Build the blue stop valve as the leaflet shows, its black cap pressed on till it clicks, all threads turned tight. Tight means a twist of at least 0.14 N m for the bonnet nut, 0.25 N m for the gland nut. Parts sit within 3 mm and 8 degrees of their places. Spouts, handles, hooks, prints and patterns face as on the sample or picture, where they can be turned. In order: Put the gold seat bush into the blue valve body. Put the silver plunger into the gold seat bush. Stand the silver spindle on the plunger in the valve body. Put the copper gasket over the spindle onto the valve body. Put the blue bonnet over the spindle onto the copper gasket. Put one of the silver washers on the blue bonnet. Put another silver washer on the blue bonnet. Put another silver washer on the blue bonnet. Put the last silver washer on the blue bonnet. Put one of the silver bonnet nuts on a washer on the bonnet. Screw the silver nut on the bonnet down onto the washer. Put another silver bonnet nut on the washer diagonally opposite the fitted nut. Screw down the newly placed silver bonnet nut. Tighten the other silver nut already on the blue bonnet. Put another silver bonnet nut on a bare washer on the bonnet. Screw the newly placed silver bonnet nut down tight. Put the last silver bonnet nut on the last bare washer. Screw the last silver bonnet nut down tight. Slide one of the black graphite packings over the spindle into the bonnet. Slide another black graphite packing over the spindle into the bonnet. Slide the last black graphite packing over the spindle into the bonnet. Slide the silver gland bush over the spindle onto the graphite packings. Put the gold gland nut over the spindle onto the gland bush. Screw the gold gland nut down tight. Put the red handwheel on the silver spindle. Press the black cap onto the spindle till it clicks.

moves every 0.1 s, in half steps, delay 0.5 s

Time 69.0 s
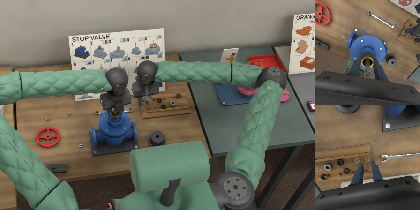C552 R523903561500600500404500471023e646828538 L493868516500600500593500538034e381788463

Le503508506
L499494496500500500500
hold
L500490498
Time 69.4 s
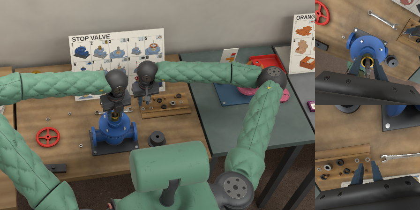C552 R523903561500600500404500471023e646828538 L493870516500600500593500538034e381789464

hold
hold
hold
L499498496500500500516
hold
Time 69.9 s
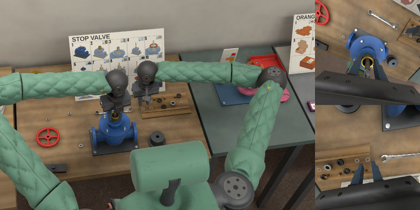C552 R523903561500600500404500471023e646828538 L493870516500600500593500538034e381789464

hold
hold
L498498498
hold
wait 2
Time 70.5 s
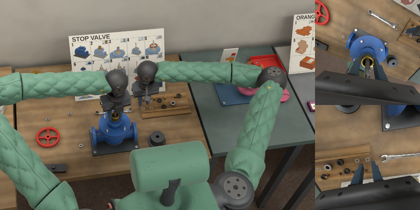C552 R523903560500600500404500471023e646828538 L493870516500600500593500538050e381789464

R500504498
R499514496
R498528496
R498532496
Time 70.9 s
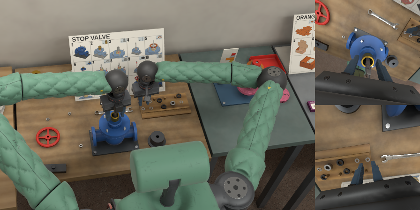C552 R523903561500600500404500471023e646828538 L493870516500600500593500538050e381789464

R499528496
R499518496500500500500
hold
R500500498
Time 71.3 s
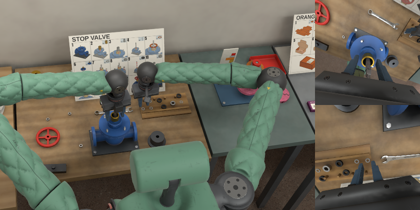C552 R523907560500600500404500471023e646830539 L493870516500600500593500538050e381789464

hold
hold
hold
R500498498
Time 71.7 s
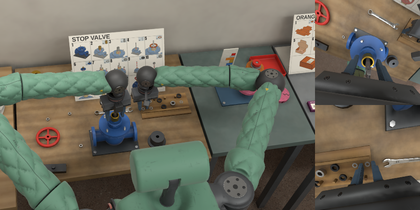C552 R523911560500600500404500471023e645832539 L493870516500600500593500538050e381789464

R500500498
hold
R498502498
hold
R500496498
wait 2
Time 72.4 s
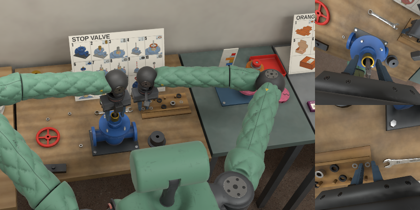C552 R523911560500600500404500471023e646833539 L493870516500600500593500538050e381789464

hold
hold
hold
R498498498500500500487
R498500498
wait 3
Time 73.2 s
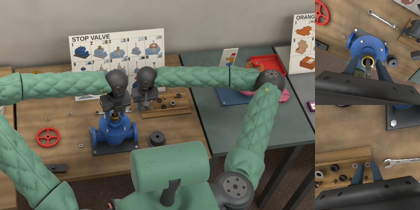C552 R523911560500600500404500471023e646833539 L493870516500600500593500538050e381789464

R499498496500500500495
hold
hold
hold
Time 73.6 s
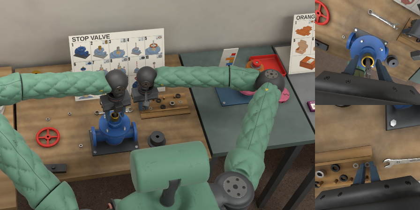C552 R523911560500600500404500471014e645833539 L493870516500600500593500538050e381789464

L500474498
L500446498
L500422498
R500496498 L498416498e502470486
R500482498 L491420505500498498500e502472484
R498464498 L484432514498494498500
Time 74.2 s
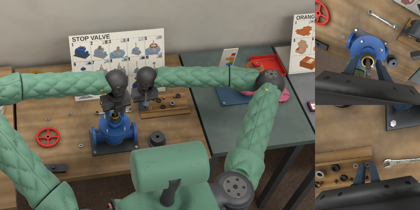C552 R523911560500600500404500471014e645833539 L493870516500600500593500538050e381789464

R493444495 L469464528498490496500
R486432488 L457496540498486496475
R475420479 L441518556496486497500e482534498
R466416470500498500500 L430528567496486497500e482538502
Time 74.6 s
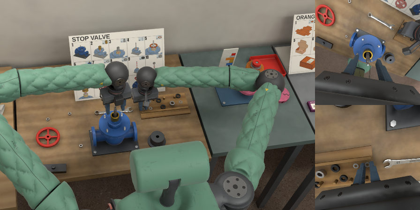C552 R523911560500600500404500471014e646832539 L492855516500600500593500538050e381782459

R454418458500494500500 L421536579496486497500e483546506
R443422447500490500500 L414542586496484497500e485550510
R431436436500490500500 L412546586495482495500e489550511
R423438431500490500500 L411548590495480495500e494550517
